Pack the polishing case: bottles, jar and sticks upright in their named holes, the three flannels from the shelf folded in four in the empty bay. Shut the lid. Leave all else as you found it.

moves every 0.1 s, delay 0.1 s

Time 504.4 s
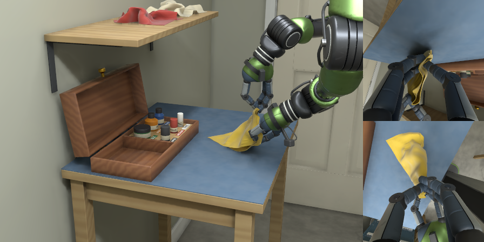C519 R550600578502599517599495514000t500501643i512499646m488508648e638538619 L551619563471572563410501457000t500507646i512495647m488494647e579534461

R490489503492506501500t500509496i500491496m500486494 L489475495490505492500
R490488503492507501500t500508496m500487494 L488474496490505492500
R490488503492507502500 L488474496490505492500
R490488503492507502500 L488474496490506492500
R490489503492507501500 L488474495490506493500
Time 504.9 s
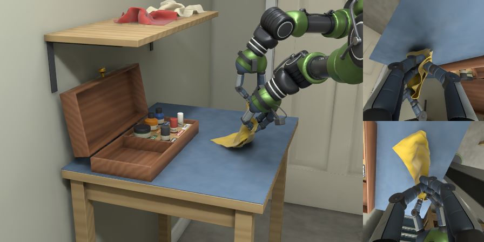C519 R545595579502600504600498504000t500500643i512500647m488508648e639538616 L546609561486584553407507464000t500507646i512495647m488495647e591532459

R490488502492507501500 L487473494490506494500
R490488501492507501500 L486473493490506495500
R489487499492506502500 L484474492490506497500
R489486498492506502500 L484475492491505498500
R488484496492507502500 L483475491491505499500
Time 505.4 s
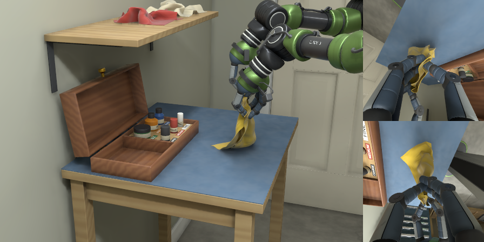C519 R541590579500600492600499494000t500500643i512500647m488508648e639538613 L540597558497591541405510471000t500507646i512495647m488495647e599534465

R488483495492507501500 L483475491492505500500
R487483494492507501500 L482476491492505500500
R487483493492506501500 L483476491492505501500
R487483492493506502500 L482476491492505501500
R487483492493506502500 L483476491492505501500
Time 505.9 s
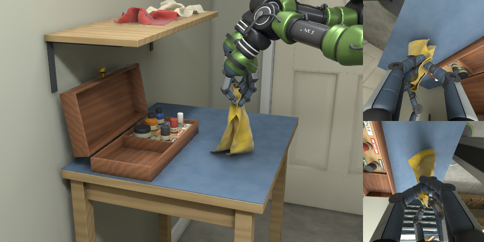C519 R535583576497598480599500484000t500500643i512500647m488508648e635539610 L533587554500596530403507477000t500506646i512495647m488495647e600536472

R488482492493506502500 L483476491492505500500
R488482492493506501500 L483475491492504500500
R488483492493506501500 L483476491492504500500
R487483492493506502500 L483476491492505500500
R488484493493506502500 L484478492492505500500
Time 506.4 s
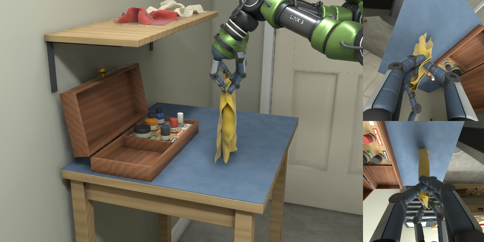C519 R529576572493595470597500475000t500500643i512500647m488508648e631540608 L525577549502598518402505483000t500506646i512495647m488494647e597538480

R490485493494505501500 L486479492493504501500
R492487494495504501500 L488482494494503501500
R494490495496503501500 L491486495495503500500
hold
R500497499 L498496498
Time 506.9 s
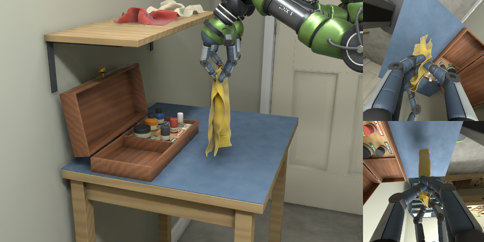C519 R525570569489592463595499469000t500500643i512500647m488508648e628541607 L519569546502600509401504488000t500506646i512496647m488494647e593540486

R501499500500501500500
R501499500 L501499499
hold
R501499500500500500500
hold
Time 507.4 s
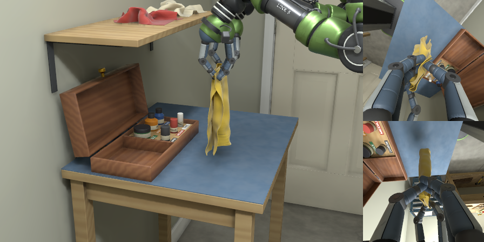C519 R525570569488592463595499468000t500500643i512500647m488508648e628541607 L519569546503600508401504489000t500506646i512496647m488494647e593540486

hold
hold
hold
hold
hold
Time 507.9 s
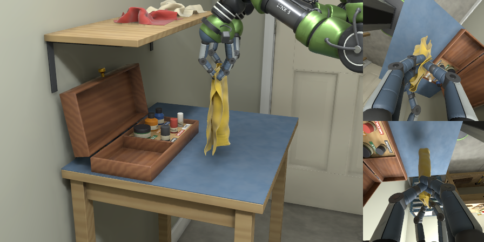C519 R524570569488592463595499468000t500500643i512500647m488508648e628541607 L519569546503600508401504489000t500506646i512496647m488494647e593540486

hold
hold
hold
R498500498501500503500 L497499498501500503500
R494500496502500506500 L493499496502500506500
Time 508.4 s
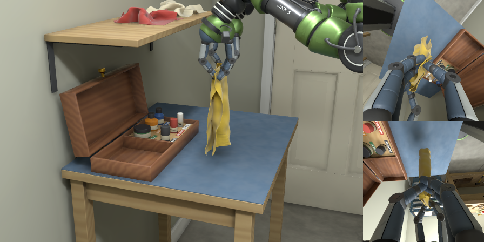C519 R524570569488592463595499468000t500500643i512500647m488508648e628541607 L519569546502600508401503489000t500506646i512496647m488494647e593540486

R490499494503501509500 L488499494502500510500
R487498493504501511500t500512494i500488493m500485492 L485498493503500512500
R485498492505501513500t500514492i500486492m500483491 L483498492503500513500
R484499491505501514500t500517490i500484491m500480490 L483498491504501514500
R484499491505501514500t500519488i500482489m500478488 L483499491504501514500
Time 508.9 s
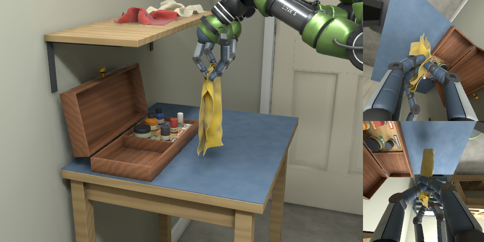C519 R519569566474591468593515468000t500500643i512500646m488508648e628541609 L512568543487598512401489489000t500506646i512495647m488494647e598539482

R484499491505501514500t500521486i500480488m500476487 L483499491504501514500
R484499492505501514500t500522485i500480487m500475486 L482499491503500514500
R483499492505501514500i500480488 L482499492503500514500
R483499492505501514500 L482499492504500514500
R483499491504501514500 L482499492504500514500
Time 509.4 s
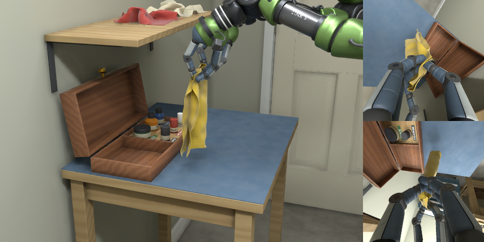C519 R511569563456586475588536468000t500501643i512498645m488508648e627541610 L504568540468593517405469488000t500506645i512495647m488494647e605536479

R483499492504501514500 L482500492504500514500
R483499492505500514500 L481500493504500514500
R482500494505500514500 L480500494504500514500
R481500495505500513500 L480500496504500514500
R479501497505500513500 L479501497504500514500
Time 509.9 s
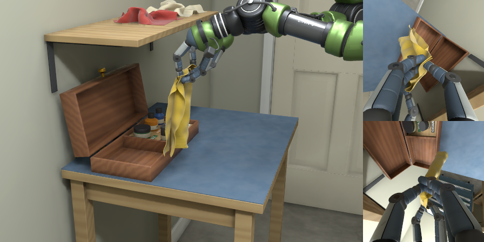C519 R502569559439577481578555471000t500501643i512498645m488507648e624541609 L495568537450584522414452486000t500506645i512495647m488494647e610535479

R478502499505500513500 L478502498504500514500
R476503500505500514500 L476503499504499514500
R476504501505500514500 L476503501504499514500
R474504503505500514500 L475504504504500514500
R474505506505500513500i500482489 L474505506504500513500
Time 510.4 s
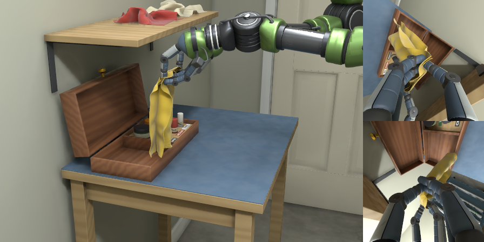C519 R491570559424564486565572475000t500501643i512497645m488507648e619542606 L484569536433570526425436482000t500506645i512495647m488494647e608536483

R475505507504500511500 L475505507504500511500
R477505508504500509500 L477505507504500509500
R481505507503500508500 L482504507503500508500
R486503506502500506500t500517490i500486492m500480489 L486503506503500506500
R493502504t500511494i500490495m500485492
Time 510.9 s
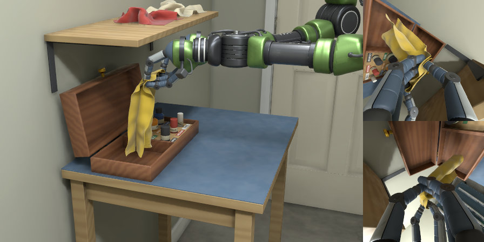C519 R481572562416553490554582480000t500501643i512497645m488507648e613542603 L473571539424558530436427479000t500506645i512495647m488494647e602539487

Rt500508496i500493496m500487494 L497499502501500502500
R501499501
L501499500
hold
hold
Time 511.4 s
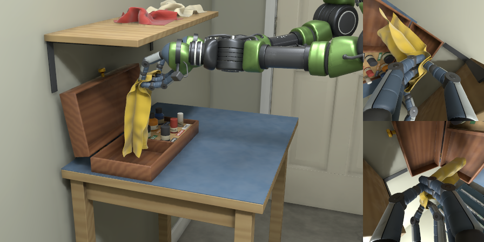C519 R479572562415551490552583480000t500501643i512499646m488508648e612542602 L472571540423556530437425478000t500506645i512495647m488494647e601539488

hold
hold
hold
R502499501 L502498499
hold
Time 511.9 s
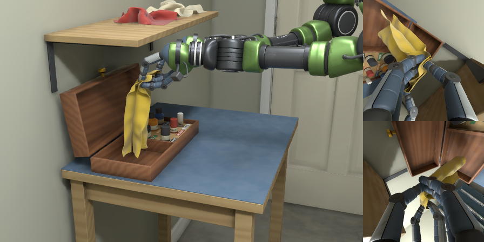C519 R479572563415551490552583480000t500501643i512499646m488508648e612542602 L472571540423556530437425478000t500506645i512495647m488494647e601539488

hold
hold
hold
Rt500510495i500490495m500486493
Rt500512494i500488494m500484492
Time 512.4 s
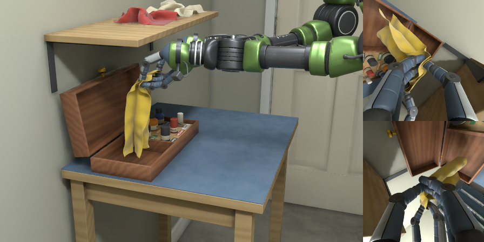C519 R479572563415551490552583480000t500501643i512499646m488507648e612542602 L472571540423556530437425478000t500506645i512495647m488494647e602539488

Rt500515491i500486492m500482490
Rt500517490i500484491m500480489
Rt500519488i500482490m500478488
Rt500521486i500481489m500476487
Ri500481488m500476486
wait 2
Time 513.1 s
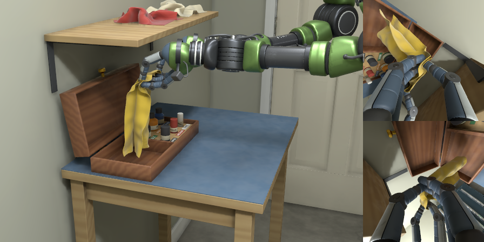C519 R479572563415551490552583480000t500501643i512497645m488507648e612542602 L472571540423556530437425478000t500506645i512495647m488494647e602539488

R504503501500500499500i500482489 L503503501499500498500
R506506502499500497500 L506507502498500496500
R510510502498500494500 L510510502498500494500
R513512502497500492500 L513512501497500492500
R516510499496500491500t500517490i500486492m500480490 L515510499497500491500
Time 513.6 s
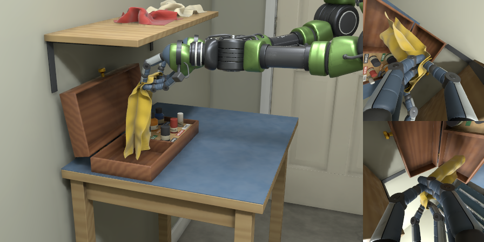C519 R481575563417555489556580479000t500501643i512497645m488507648e614542603 L474574540426560529434428479000t500506645i512495647m488494647e602539487

R518506497496500490500 L517506496496500490500
R519504495496500490500t500516490m500481490 L519503494496500490500
R519502493496500490500t500510495i500491495m500485493 L520502493496500490500
R519501493497500490500 L519501493496500491500
R518501494497500491500t500513492i500488493m500483491 L517501494497500491500
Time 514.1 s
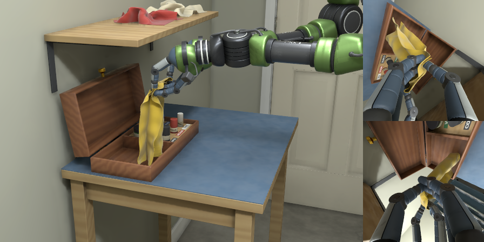C519 R488578561426566486567570474000t500501643i512498646m488507648e617542605 L481577539435572526424438483000t500506645i512495647m488494647e605537484

R515501495497500492500t500508496i500492496m500487494 L514501495497500492500
R511500496498500494500 L511500497498500494500
R507500498 L507500498
L504500499
hold
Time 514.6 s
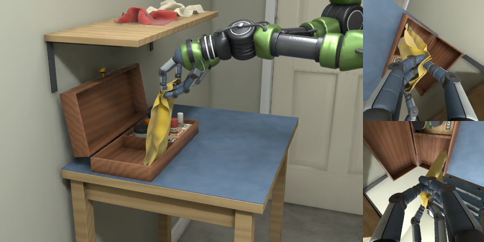C519 R493578559433572484573562473000t500501643i512499646m488507648e619542606 L486577537442578523418444485000t500506645i512495647m488494647e607537483

hold
hold
hold
hold
hold
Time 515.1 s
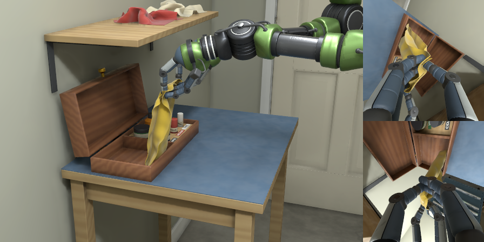C519 R494578559433572484573562473000t500501643i512499646m488507648e619542606 L486577537443578523418445485000t500506645i512495647m488494647e607537483

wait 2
R499504501500500501500 L499504501
R495509502500500502500 L495509502500500502500
R490513505501500503500 L489513504501500503500
R484513507502500504500 L484513506501500505500
R480512508502500505500 L479511508502500505500
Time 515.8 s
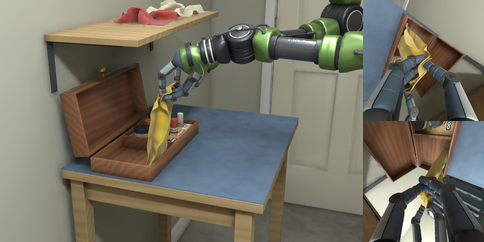C519 R491582560431571484572564473000t500501643i512499646m488507648e617542605 L484581538441577524419443485000t500506645i512495647m488494647e604538485

R477510508502500506500t500511494i500489494m500485492 L477510508502500506500
R476509509502500506500t500513492i500487493m500483491 L476508508503500506500
R477508509502500506500t500516491i500485492m500481490 L477508508502500506500
R478509509502500505500t500518489i500483490m500479489 L477509508502500505500
R478511509t500520487i500481489m500477487 L478510509
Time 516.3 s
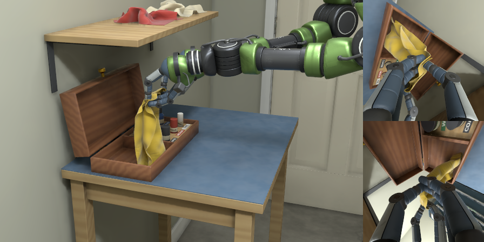C519 R480586564425565486566571475000t500501643i512498646m488507648e610542601 L473585541434571526425437483000t500506645i512495647m488494647e597540490

R478512509t500521485i500481488m500476486 L479512508
R479513509t500521486 L479513508
R479514508 L479514508
R479514508 L479514508
R480514508 L479514507
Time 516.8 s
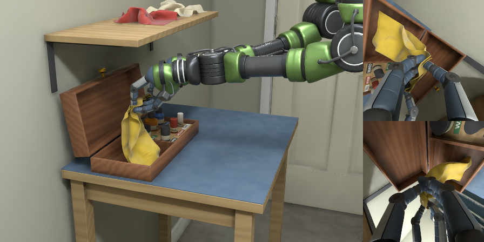C519 R470592567424564486565572476000t500501643i512497645m488507648e600541598 L463591545433570527426435482000t500506645i512495647m488494647e587542495

R480514508 L479514507500500499500
R480515508499500498500t500519488i500484490m500478488 L480515508499500498500
R480516509499500497500t500521486i500482489m500476487 L480516508499500497500
R481517508498500496500 L481516508498500496500
R482517508498501495500 L481516508498500495500
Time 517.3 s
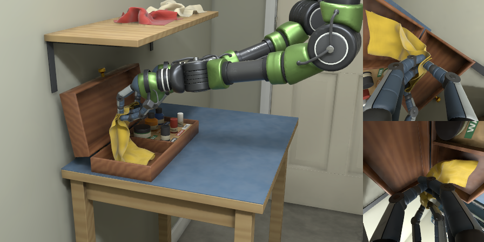C519 R461599571426565486567570475000t500501643i512497645m488507648e588538596 L454598548435571526424437483000t500506645i512495647m488494647e576542501

R482516508498501495500t500519488i500484490m500478488 L481517507498500495500
R481516508499500495500t500521486i500482489m500476487 L481517507498500495500
R482515508499500495500t500517490i500486492m500480490 L482516506498500496500
R484514507499500496500t500512493i500490494m500484492 L484513506498500496500
R487512506499500496500t500514492i500488493m500482491 L487511505499500497500
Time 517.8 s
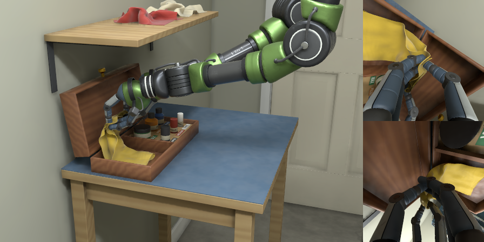C519 R452606574431570484571565473000t500501643i512497645m488507648e574532594 L445606551440577524420442485000t500506645i512495647m488494647e564540506

R491509505499500497500t500517490i500485492m500480490 L490508504499500497500
R495504503t500514492i500487493m500482491
Rt500509495i500491495m500486493 L498501501
hold
Rt500508496i500492496m500487494
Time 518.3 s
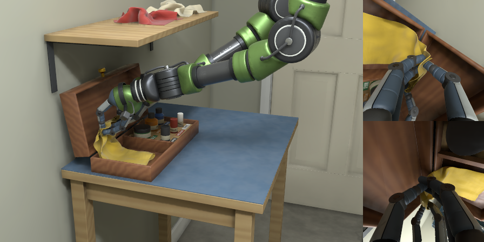C519 R449610575433572484573562472000t500500643i512498646m488507648e568529594 L442609552443579523418445485000t500506645i512495647m488494647e560539508

hold
hold
hold
hold
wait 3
R504500499499500498500 L505500498499500498500
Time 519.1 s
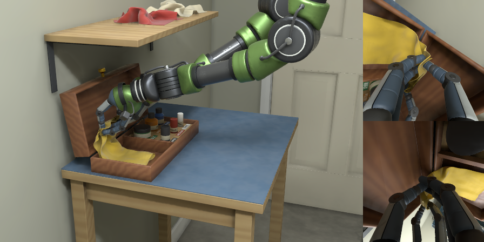C519 R449610575433572484573562473000t500500643i512499646m488507648e567529594 L442609552443579523418445485000t500506645i512495647m488494647e560539508

R507502497499501496500 L509501496498500496500
R511503495498501493500 L513503493498501493500
R513503493498501491500 L516504491497501491500
R514504491497500490500 L518505490497502490500
R514506491497500490500 L518506491497502490500
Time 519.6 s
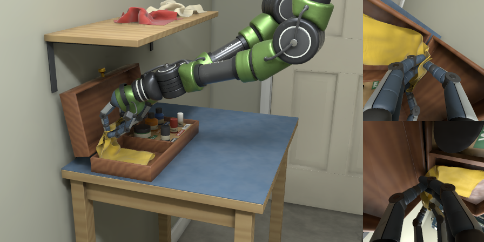C519 R453612573441578482579553470000t500500643i512499646m488507648e571531594 L447610549451585521413453488000t500506645i512495647m488494647e563540507

R514509492497500490500 L517510492497502490500
R513511492497501490500 L516513492497502490500
R513514493497501490500 L515515493497502490500
R513515493498501489500 L514516493497502489500
R513516493498500489500 L514516493497502489500
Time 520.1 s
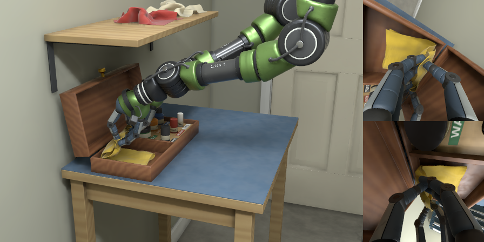C519 R458617569453586480586539467000t500500643i512499646m488507648e572531593 L454617546466592519406466492000t500506645i512495647m488494647e564540505

R512516493498500489500 L514516493497501490500
R512517494498500490500 L514517494497501490500
R512518495498501490500 L514518494497501490500
R511517496498501491500 L512517495498501491500
R509516496498501492500 L511516495498500492500
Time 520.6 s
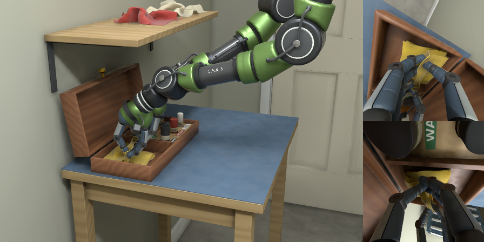C519 R463625567466591477591525466000t500500643i512499646m488507648e566527591 L459624543480597516402481495000t500506645i512495647m488494647e562540506

R507513497498500494500 L509513496499500494500
R506510498499500495500 L507510497499500495500
R505505499 L505506498
hold
R503499500500500499500
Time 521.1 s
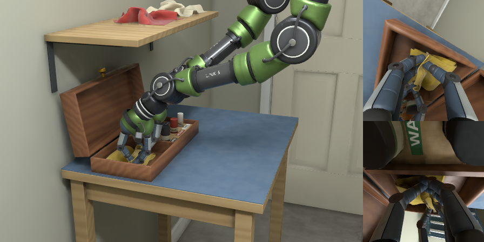C519 R465630565472593476592518465000t500500643i512499646m488507648e558521589 L462629542487598514401487495000t500506645i512495647m488494647e560539506

hold
hold
hold
hold
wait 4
R502499501
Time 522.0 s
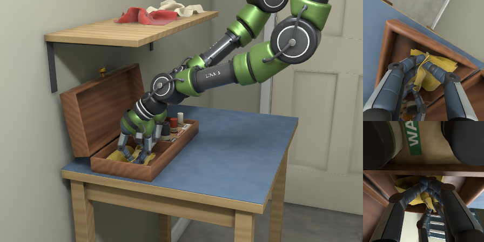C519 R465630565473593476592518465000t500500643i512499646m488507648e557521588 L462629542487598514401487495000t500506645i512495647m488494647e560539506

Rm500488494
Rt500503498i500497497m500492495 Lt500479487i500516491m500517490
Rt500491501i500509500m500502498 Lt500497496i500500497m500501497
Rt500482502i500514500m500510499 Lt500511500i500489500m500490499
Rt500481503i500516501m500510499 Lt500514501i500486501m500487500
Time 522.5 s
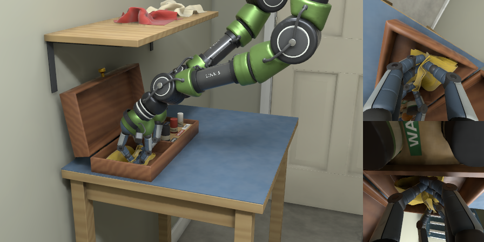C519 R465630566473593476592518465000t500495643i512503645m488510646e557520588 L462629542487598514401487495000t500508644i512492646m488492646e560539506

Ri500515502 Lt500514502i500487501m500487501
Ri500508501 Lt500506501i500494501m500494501
Rt500498500 Lt500501500i500499500m500499500
hold
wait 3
R504496501 L504497500500500499500
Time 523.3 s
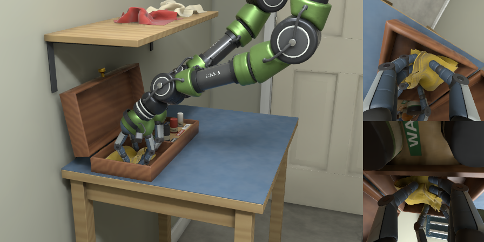C519 R466630565473593476592518465020t500480645i512518647m488518646e557520588 L462629542487598514401487495021t500520646i512482647m488482647e560539506

R508494499499500499500 L508494499499500498500
R514491496498500497500 L512491497499500497500
R518488494498500497500 L515489496498500497500
R520487494498499497500 L516487495499500497500
R520487494499499497500 L516487495499500497500
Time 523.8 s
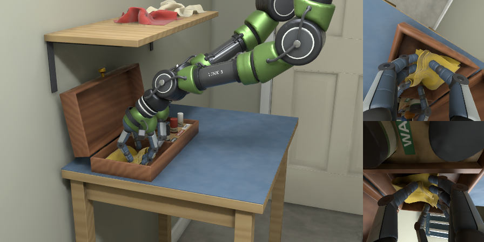C519 R469627564475594475592515465020t500480645i512518647m488518646e570530591 L466626541490599513401491495021t500520646i512482647m488482647e565540505

R518486495499500497500 L514486495
R516484496 L513485496500500498500
R514482498500500498500 L511482497
R512481499 L509481497
R511480501501500499500 L508480497501500499500
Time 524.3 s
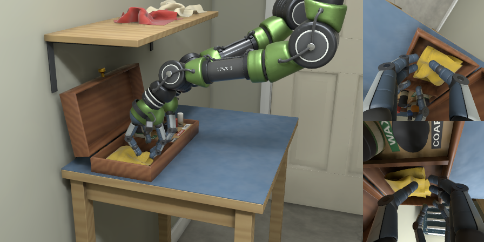C519 R476621563479594474593511465020t500480645i512518647m488518646e581535594 L471620539493599513400493495021t500520646i512482647m488482647e571541502

R510480501502500499500 L508481497
R509481501 L507482497501500499500
R509483501 L507483497501501499500
R507486501501500500500 L506486498
R506489501 L505489498501500500500
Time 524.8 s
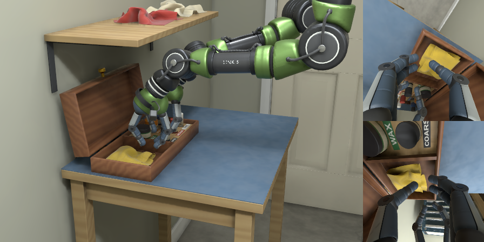C519 R480613563480595476593511465020t500480645i512518647m488518646e588537595 L474612538494599514400495495021t500520646i512482647m488482647e575542501

R504493500 L503493499
hold
hold
R501499500
hold
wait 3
